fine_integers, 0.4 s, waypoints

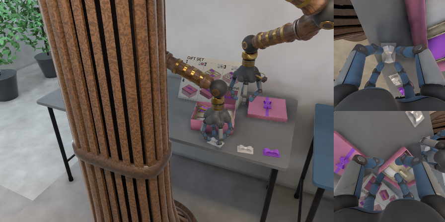R 500 -339 189, 0 0 -100, -18 98 0, 53, tips 0 -37 179, 36 0 179, 0 36 179, -36 0 178. L 318 -258 37, 6 -1 -100, 84 53 5, 54, tips 0 37 179, 37 0 179, 0 -37 179, -36 0 179. Base. Camera -765 -524 858, 77 38 -52, 43 -90 -3
50033,-33923,18906,2887,-31246,7,5325,0,-3658,17924,3584,-9,17867,-30,3627,17869,-3591,-6,17849,31781,-25831,3676,14887,26961,285,5406,0,3703,17863,3654,2,17886,24,-3663,17858,-3632,-41,17918,0,0,0

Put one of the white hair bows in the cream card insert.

50058,-33923,18883,2887,-31243,-4,5319,0,-3651,17925,3597,-8,17863,-39,3607,17876,-3609,0,17835,31790,-25833,2375,14877,26927,266,5374,0,3630,17884,3719,2,17909,24,-3714,17933,-3664,-41,17929,-2,21,1
